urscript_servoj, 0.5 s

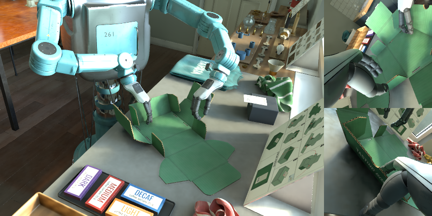R joints 76 27 -101 116 30 -75 86, 423 -39 21, -5 -1 -100, 97 25 -5, 96, tips 15 -12 123, 21 106 124, 4 106 125. L joints 85 25 -86 56 110 -55 -63, 620 114 95, 14 0 -99, -15 99 -2, 30, tips 15 -25 124, 21 -69 126, 4 -69 125. Torso joints 316. Base. Camera 1247 -520 688, -68 49 -55, 54 84 8
servoj([1.3297, 0.4703, -1.7668, 2.0196, 0.5192, -1.3106, 1.5003]) # right
rq_move(0) # right
set_thumb([0.015, -0.012, 0.123]) # right
set_index([0.021, 0.106, 0.124]) # right
set_middle([0.004, 0.106, 0.125]) # right
servoj([1.4751, 0.4289, -1.4935, 0.9824, 1.9210, -0.9618, -1.1042]) # left
rq_move(176) # left
set_thumb([0.015, -0.025, 0.124]) # left
set_index([0.021, -0.069, 0.126]) # left
set_middle([0.004, -0.069, 0.125]) # left
set_torso([0.316])
set_base([0.000, 0.000, 0.0000])

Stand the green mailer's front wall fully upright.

servoj([1.3085, 0.4543, -1.7684, 1.9505, 0.5459, -1.2695, 1.4696]) # right
set_thumb([0.015, -0.008, 0.125]) # right
set_index([0.021, 0.104, 0.125]) # right
set_middle([0.004, 0.101, 0.126]) # right
servoj([1.4454, 0.4076, -1.4829, 0.9345, 1.9224, -0.9563, -1.1441]) # left
set_thumb([0.015, -0.024, 0.124]) # left
set_index([0.021, -0.070, 0.125]) # left
set_base([0.000, 0.000, 0.0004])
